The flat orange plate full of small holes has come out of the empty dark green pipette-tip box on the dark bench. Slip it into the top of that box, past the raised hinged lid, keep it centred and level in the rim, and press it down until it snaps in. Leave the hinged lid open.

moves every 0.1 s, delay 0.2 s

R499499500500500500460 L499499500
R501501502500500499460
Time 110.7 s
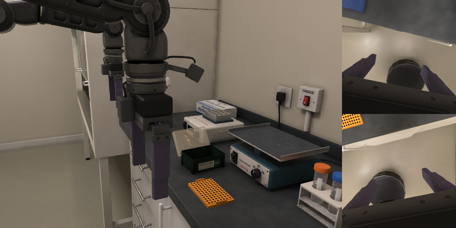C516 R492561357500600500538500408110e410480342 L451561495500600500538500408110e374487457

R505504507501500498460
R512510515502500497460
R521516522502500495460
R527520528502500493460
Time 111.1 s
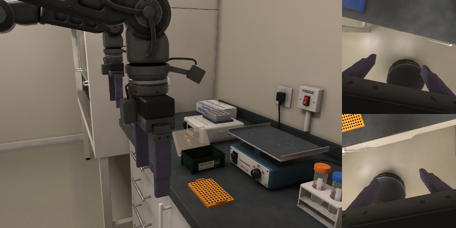C516 R494563359502600501538500408094e410481343 L450561495500600500538500408110e375487457

R529523532503500491460
R531523533504500491460
R531523533504500491460
R531524533504500491500
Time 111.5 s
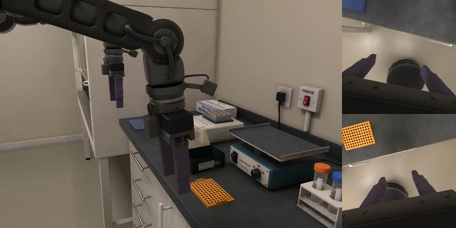C516 R506572372512599505538500408058e417485349 L451561495500600500538500408110e375487457

R531523533503500491500
R531523533503500491500
R531523533504501491500
R530522531504500491500
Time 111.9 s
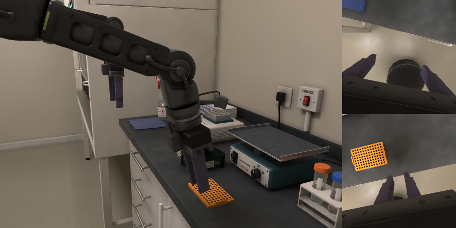C516 R520583387523597509538500408023e424494357 L451561495500600500538500408110e374487457

R528521530504500491500
R522516523503500493500
R515510516502500495500
R508504508
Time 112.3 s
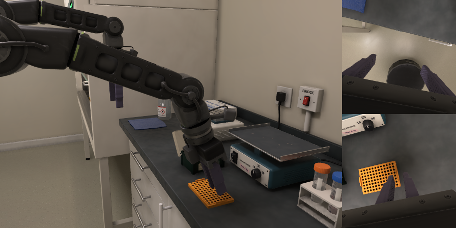C516 R533593400534593514537500407023e431505364 L451561495500600500538500408110e374486457

R502501502
R499499500500500499500
hold
hold
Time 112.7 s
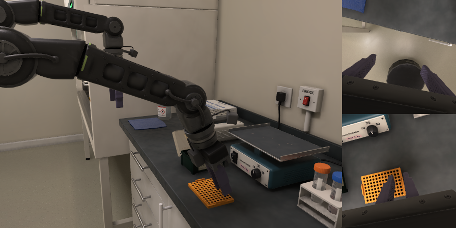C516 R536595404537592515537500407023e433510367 L451561495500600500538500408110e374486457

R500502498
R500505497500500499496
R500508496
R500510496
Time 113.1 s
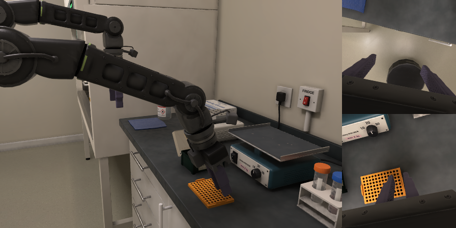C516 R536596403538591515537500407023e433510367 L451561495500600500538500408110e374486457

R500510498501499500500
R499508499
R498505499
hold
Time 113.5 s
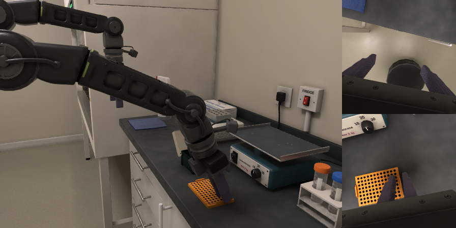C516 R537601402538591516538500408019e434511366 L451561495500600500538500408110e374486457

hold
R499499500500500500481
hold
hold
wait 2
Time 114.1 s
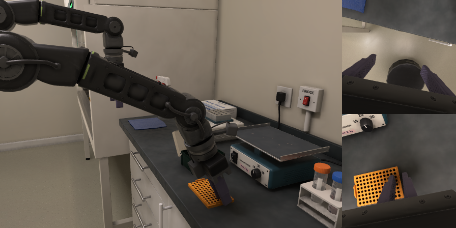C516 R536602402538591516538500408018e434511366 L451561495500600500538500408110e374486457

hold
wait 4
R499499499
R498498499
hold
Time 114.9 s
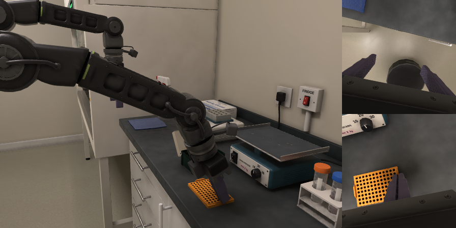C516 R536602402538591516538500408002e434511366 L451561495500600500538500408110e374486457

hold
R499499499500501499500
R499498497500502499500
R498496495500504500500
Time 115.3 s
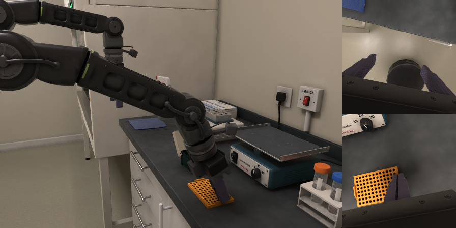C516 R536601402538591516538500408002e434511366 L451561495500600500538500408110e374486457

R497495493500505500500
R497495491500507500500
R497496491500508500500
R498497491500509500500
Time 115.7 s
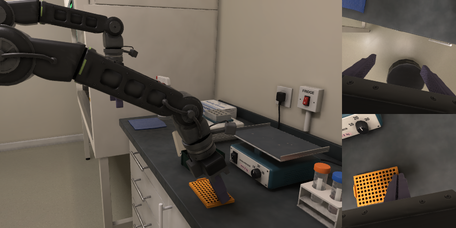C516 R536600400540591513532500405002e433509366 L451561495500600500538500408110e374486457

R497498489500512500500
R496499485500515500500
R495499483500516500500
R494499483500517500500
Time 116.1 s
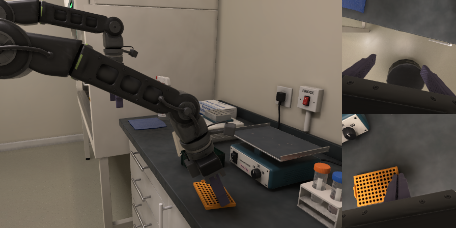C516 R535600395541591507516500401002e431507368 L451561495500600500538500408110e374487457

R494500484499517500500
R495500485499516500500
R496501488500514500500
R496501491500511500500e498506511
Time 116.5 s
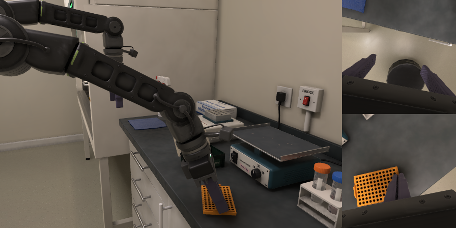C516 R533600388542591496490500400002e428506372 L451561495500600500538500408110e374487457

R497502493500508500500
R497503493500507500500
R497502493500506499500
R497502495500505500500
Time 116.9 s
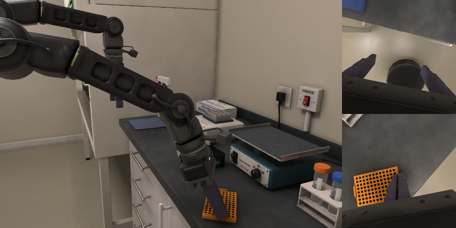C516 R532601384540591489475500403002e427507376 L451561495500600500538500408110e374487457

hold
hold
hold
R499499499500500499513
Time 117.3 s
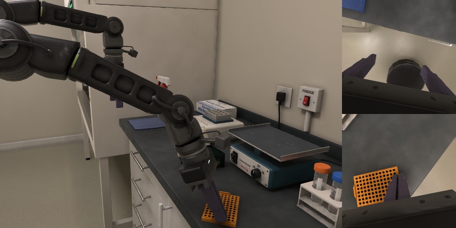C516 R532602383540591487469500405002e427508377 L451561495500600500538500408110e374487457

hold
R499500499500500500500
hold
hold
hold
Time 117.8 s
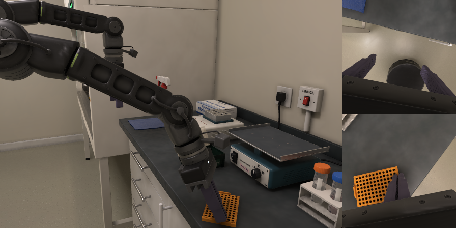C516 R531602383540591487469500405003e427508377 L450561495500600500538500408110e374487457

R499498500
R499493500
R499488500500500500540
R499489501500498499540
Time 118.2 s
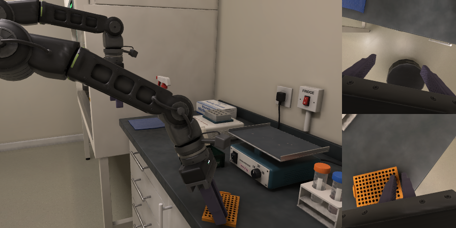C516 R531602383540591487469500405015e427508377 L451561495500600500538500408110e374487457

R500492503500495499540
R501495504501490498540
R501497503502486497540
R500498504502484497540
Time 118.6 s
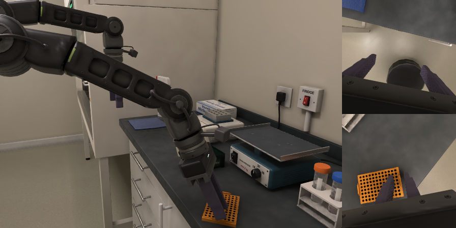C516 R532598384541590489472501404030e426506376 L450561495500600500538500408110e374487457

R501498505502482497540
R501498506502482496540
R500498506502482496534
R500498507502482497500
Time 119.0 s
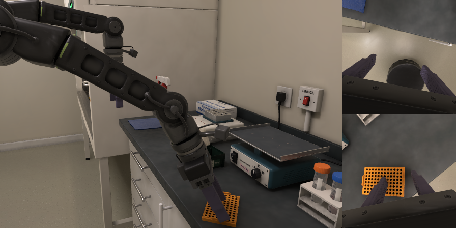C516 R532597386546589502496504400064e426500369 L450561495500600500538500408110e374487457

R501498506502482497500
R501499506502482497500
R500498506502482496500
R500497506502482496500
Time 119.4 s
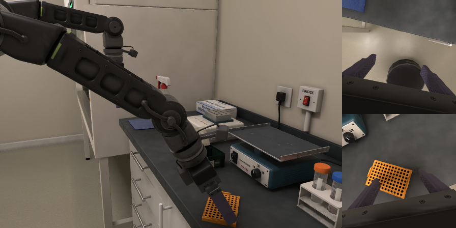C516 R533597389548586517524506403098e428498358 L451561495500600500538500408110e374487457

R500497506502482497500
R500498506502482497500
R500498506502482496500
R499498506502482496500
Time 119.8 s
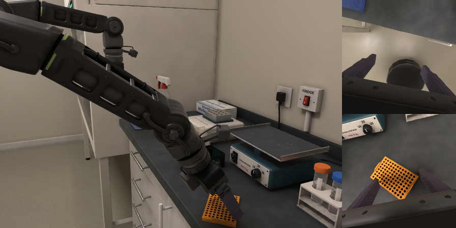C516 R534596392546583532550506413098e431500346 L451561495500600500538500408110e374487457

R499498506502482497500
R499498506502482497500
R500498506503482496500
R499499506503482496500
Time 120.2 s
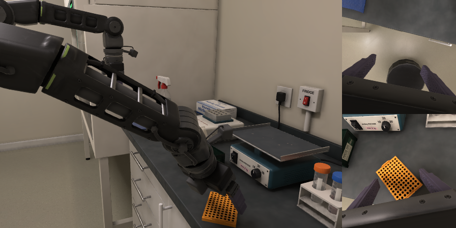C516 R534596394539580546572505430098e435505336 L451561495500600500538500408110e374487457

R499498506502482497500
R499498506501483497500
R499498505501485497500
R499499503501489498500
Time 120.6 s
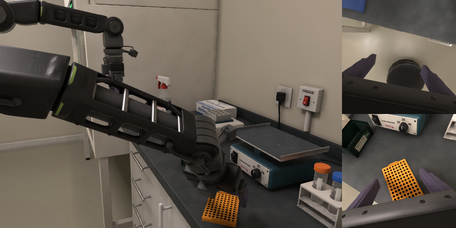C516 R534595397529576558588503453098e439513331 L451561495500600500538500408110e374487457

R499499502501494498500
R499499501501497499500
hold
hold
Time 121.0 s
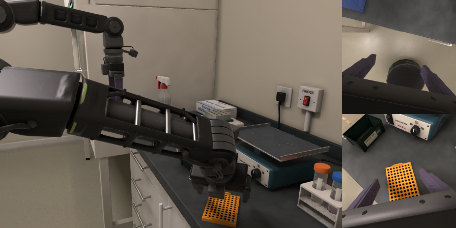C516 R534595399521574563595500469098e442520331 L451561495500600500538500408110e374487457

hold
hold
R499503501
R500508501500501500492
R500512501
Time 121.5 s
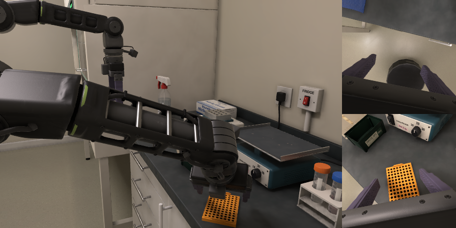C516 R534595399520574564595500470098e442521331 L451561495500600500538500408110e374487457

R500513501
R500511501
R499509500
hold
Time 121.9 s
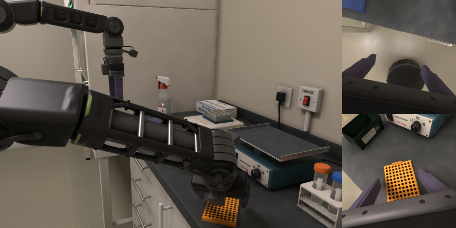C516 R535600399521574564595500469090e443523332 L451561495500600500538500408110e374487457

hold
hold
R498499500500500500484
hold
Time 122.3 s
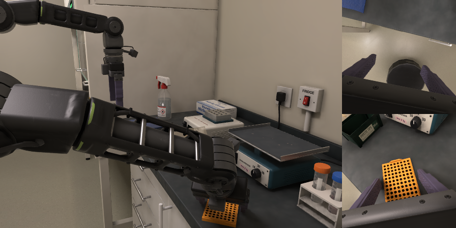C516 R535602399521574564595500469090e444525332 L451561495500600500538500408110e374487457

R499499500
hold
hold
hold
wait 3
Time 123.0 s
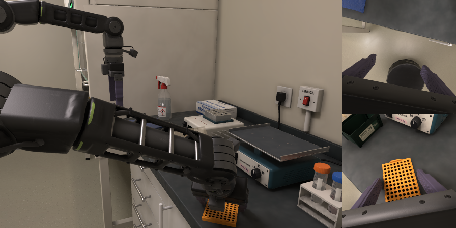C516 R535602399521574564595500469082e444525332 L451561495500600500538500408110e374487457

hold
R499499500500500500496
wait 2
R498494503500501500500
R498488507500502500500
R498480514500503500500
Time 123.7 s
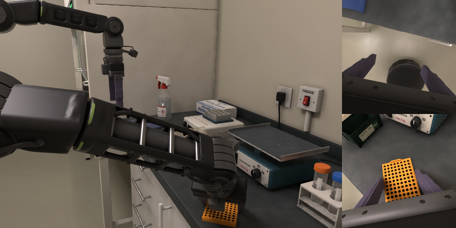C516 R535602399521574564595501469077e444525332 L451561495500600500538500408110e374487457

R497477520500504500500
R497479521500504499500
R497486517500503500500
R498490514501506500500
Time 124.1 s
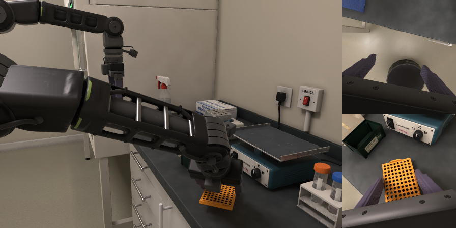C516 R534594406524574563593501464077e442519334 L451561495500600500538500408110e374487457

R498491515501509500500
R498489521501512500500
R497489528501515500500
R497490534501517500500
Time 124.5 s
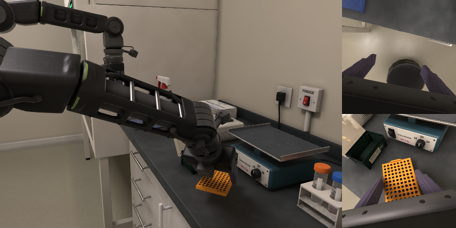C516 R534590413531573560589501454077e440514338 L451561495500600500538500408110e374487457

R497491535501517500500
R497492531501515500500
R497494526500512500500
R497496525500511500500
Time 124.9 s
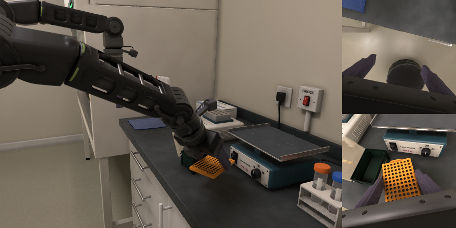C516 R533586428544573553575503434077e435506349 L451561495500600500538500408110e374487457

R497496527501511500500
R496497531501512500500
R496497536501513500500
R496497537501514500500
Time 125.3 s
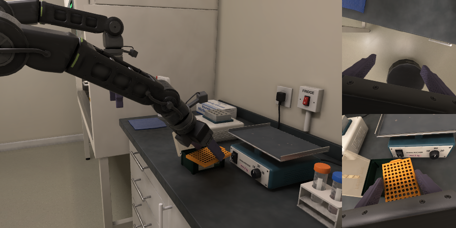C516 R532585440552572545562504422077e430504365 L451561495500600500538500408110e374487457

R496497534501513499500
R497498525501509499500
R498499515500506500500
R499500505500503500500
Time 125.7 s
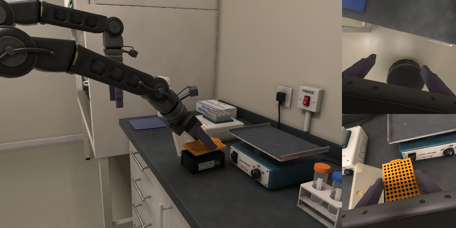C516 R530584456560572535546505411077e422509385 L450561495500600500538500408110e374487457

hold
hold
hold
R499499499
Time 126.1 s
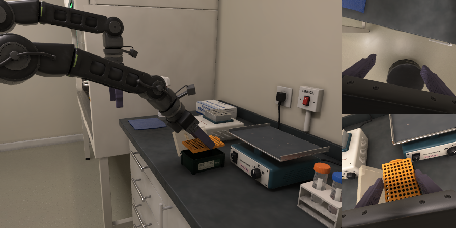C516 R530584458562572533543505410077e420513390 L450561495500600500538500408110e374487457

R499499499
R499502497501500500500
R499506496
R500507496
R499508497
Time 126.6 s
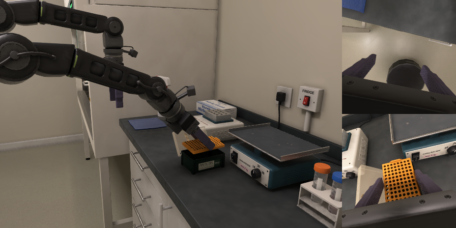C516 R530585458561572533543505410077e420513390 L450561495500600500538500408110e374487457

R499507498
R499505499501500500500
R499503499
hold
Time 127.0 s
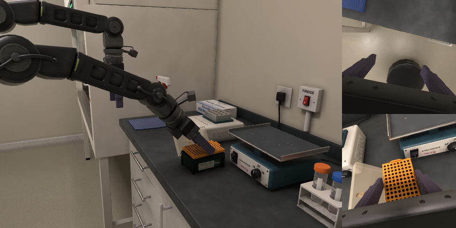C516 R530589457561571534543506410077e421513390 L451561495500600500538500408110e374487457

R499500498
R498500497
R498499497
hold
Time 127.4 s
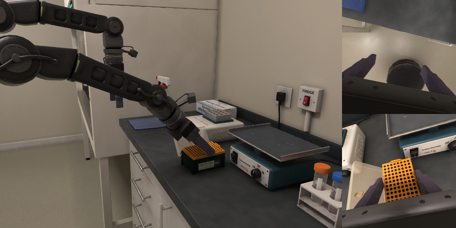C516 R530589457561571534543506410077e421514389 L450561495500600500538500408110e374487457

R499499498498499501500
R499501498496499501500
R499502499496500501500
R499501500497500500500
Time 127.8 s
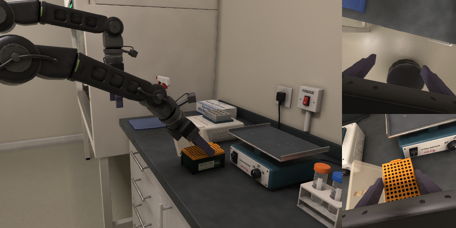C516 R530590456560573533543505410077e421513389 L450561495500600500538500408110e374487457

R499500499498500499500
hold
hold
R499499499500500500510
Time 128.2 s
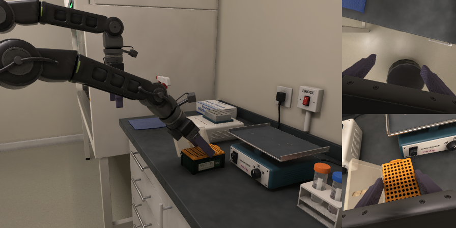C516 R530590456561574530543501410077e421515391 L450561495500600500538500408110e374487457

R499499499500500500509
hold
hold
hold
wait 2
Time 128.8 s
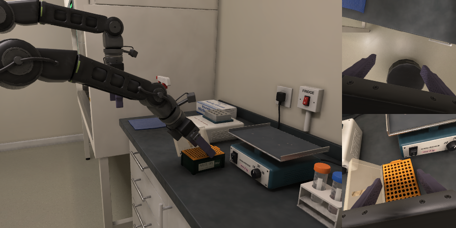C516 R530590456561574530543501410086e421515391 L450561495500600500538500408110e374487457

R499496499
R499493499500500500460
R499493499499499500460
R500494499499499501467
hold
